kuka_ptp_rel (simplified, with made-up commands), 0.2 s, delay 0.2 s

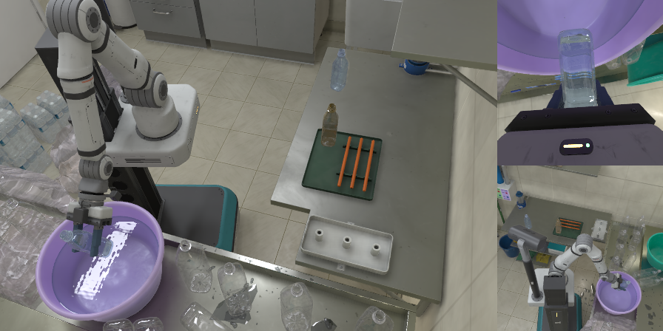R joints 99 21 138 1 -31 8, -20 -517 940, -13 -78 -61, 96 -25 12, 50. Torso joints 478. Camera 526 -988 1892, -10 62 -78, 99 7 -8

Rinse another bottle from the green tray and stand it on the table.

PTP_REL {A1 -1.56, A2 2.44, A3 -1.44, A4 1.97, A5 -4.66, A6 19.30}
GRIP(46.4)
